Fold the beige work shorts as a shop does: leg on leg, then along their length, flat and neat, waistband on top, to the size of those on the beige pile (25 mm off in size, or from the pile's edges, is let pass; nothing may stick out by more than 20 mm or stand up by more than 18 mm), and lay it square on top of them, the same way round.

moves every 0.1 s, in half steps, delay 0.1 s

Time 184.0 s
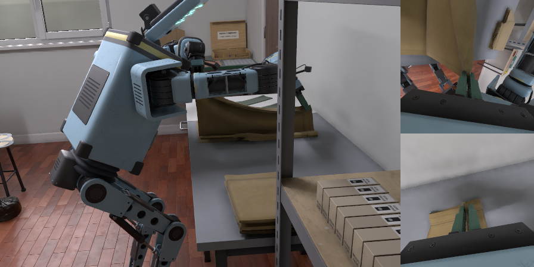C520 R606615629548584477494477403008e551567570 L495592624504570429504429430005e466563734

R500500500502500499500
hold
hold
hold
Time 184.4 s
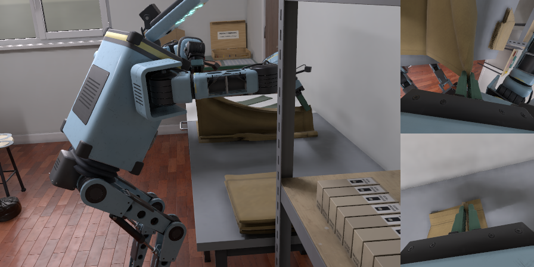C520 R606615629549584477494477403008e551567570 L495592624504570429504429430005e466563734

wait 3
Le502508499
Le506532495
Le511562492
R500500500 Le514572485
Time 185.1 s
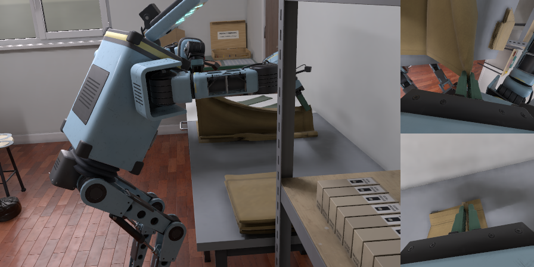C520 R606615629549584477494477403008e551567570 L495591624504571429504429430005e466566734

Le513572480
Le512570476
Le511572472
Le510572467
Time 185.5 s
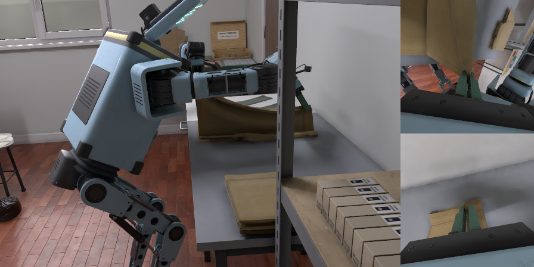C520 R605615629549584477494477403008e551567570 L495592624504571429504429430005e469582730

Le509570463
Le507568457
L500500500e507566452
L500498500e508554454
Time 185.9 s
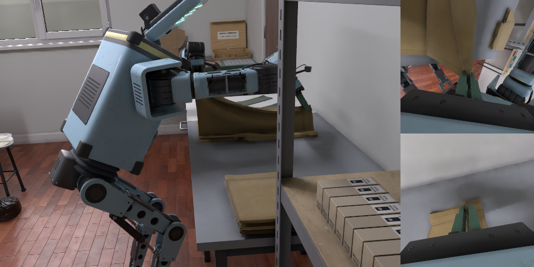C520 R606615629549584477494477403008e551567570 L495592624504570429504429430005e471597722

R500496497 L499496496e509528468
R501490492 L501490492
R500486487503498500500 L502484489
R502484486 L502482486
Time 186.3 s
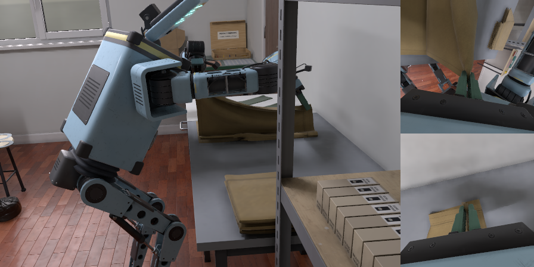C520 R606614628549584477494478403008e551566569 L495590623504571429504429430005e473604715

R502482486503498500500 L500480483
R501484484 L500480483
R502482483503500500500 L501478484e517490477
R501482484 L502478483e516494475
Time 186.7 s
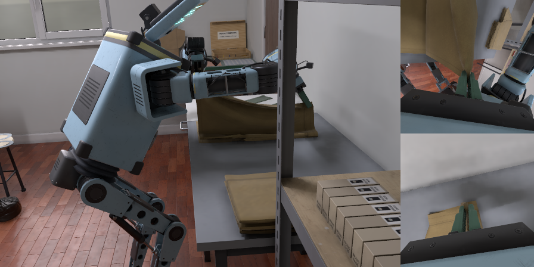C520 R606610625549585480495479402008e552565565 L495586619505571429504429429005e476600712

R501484484503498500500 L504480485e514484485
R502486486 L500482487e512476496
R500488490 L500486490e509480498
R500490493 L501488492
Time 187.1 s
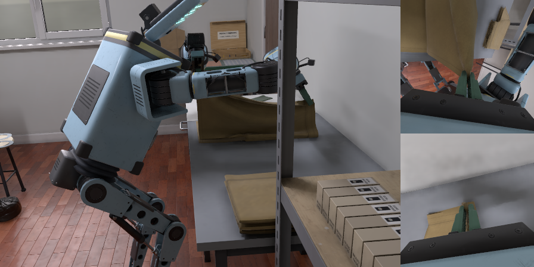C520 R606607622549585482496481402008e551564561 L496582617505571429504429429005e479597709

hold
hold
hold
R500500500
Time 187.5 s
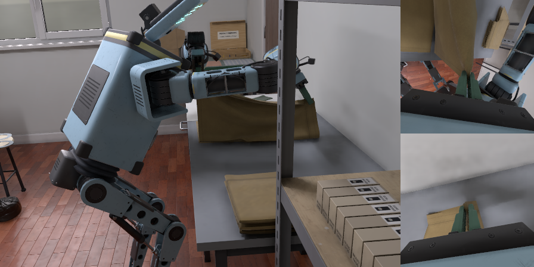C520 R606606621549585482496481402008e551563560 L496581616504571429504429430005e480595708

hold
hold
hold
hold
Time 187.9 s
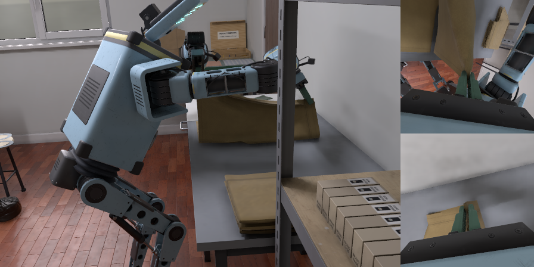C520 R606606621549585482496481402008e551563560 L496581616505571429504429430005e480595708

hold
hold
hold
hold
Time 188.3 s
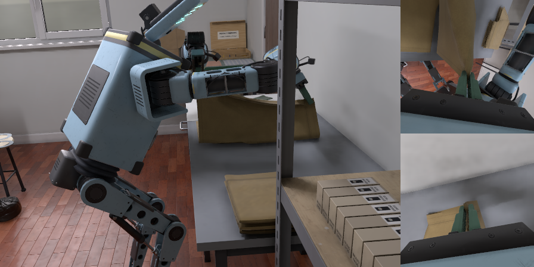C520 R606606621549585482496481402008e551563560 L496581616505571429504429430005e480595708

hold
hold
hold
hold
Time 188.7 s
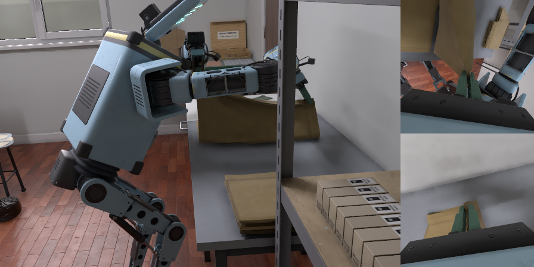C520 R606606621549585482496481402008e551563560 L496581616505571429504429430005e480595708

hold
hold
hold
hold
hold
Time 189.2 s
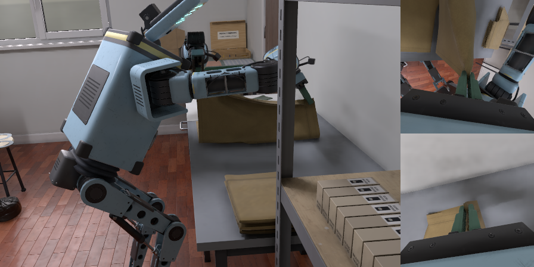C520 R606606621549585482496481402008e551563560 L496581616505571429504429430005e480595708

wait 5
R501500502 L499500506
R501502504 L497502512
R499504508 L498504517
R500504510 L499504518
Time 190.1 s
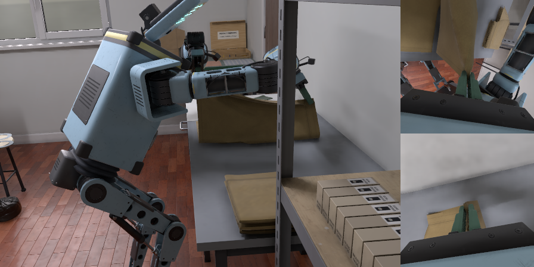C520 R606606622549585482496481402008e551563560 L496581617505571429504429430005e480595709

R500504510497502500500 L499506521
R500506510 L497510522
R498508511497502500500 L497512522
R500510510497502500500 L498514524
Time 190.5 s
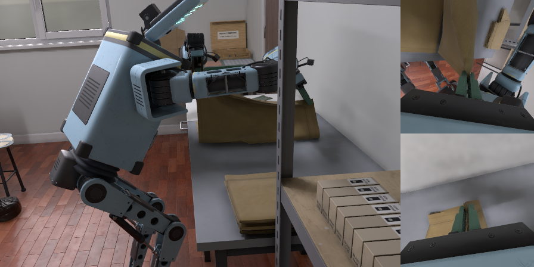C520 R606607624548585480495480402008e552564563 L495583622505570429504429430005e477597713

R500512513497502500500 L498518524503500500500
R499514516497502500500 L499522526
R500516513496502498500 L498528524503500500500
R500518513e499500518 L497532525503500500500
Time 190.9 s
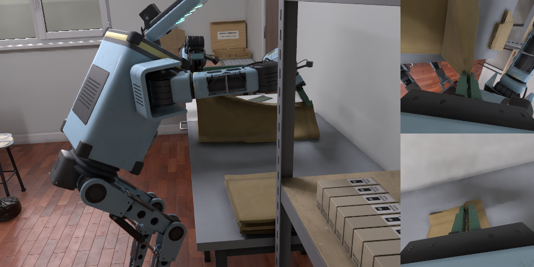C520 R606610627548585477493477403008e551565567 L495587627505571430505430429005e473600717

R501520514496502501500 L497536525503500500500
R499518516496502501500 L498538527503500500500
R498522517494502499500 L499538528506500501500
R499518516496502498500 L499536528506500501500
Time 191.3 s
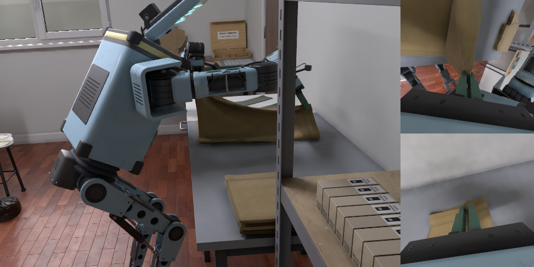C520 R606614630548584474492475404008e551566572 L495594632505573431505431427005e467605721

R500518513496502498500 L497538530506500501500
R498520514497502500500 L499538531506500501500
R499520516496502501500 L499538531
R499520516496502501500 L497540532503500500500
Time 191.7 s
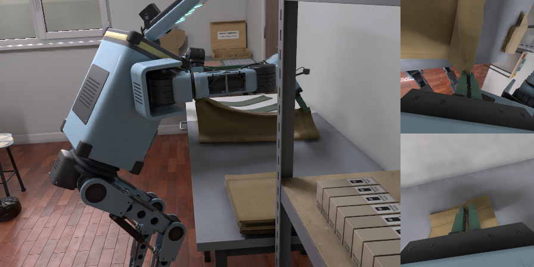C520 R605619633548583470490471405008e550568578 L494603639504576435505435424005e461609726

R501518514496502498500 L497540532504500499500
R500518513496502498500 L497538532504500499500
R500520513497502500500 L498536534504500502500
R501520514497502500500 L498536534
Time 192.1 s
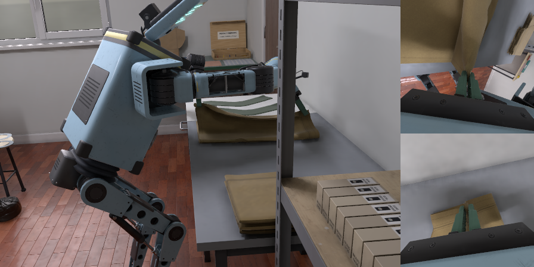C520 R605623636547581467488468406008e549570583 L494612646504577437505437423005e453613730

R501518512497502500500 L497536532503500500500
R500518513497502500500 L499538531
R498518511497502500500 L499536528503500500500
R498516511497500500500 L499536528503500500500
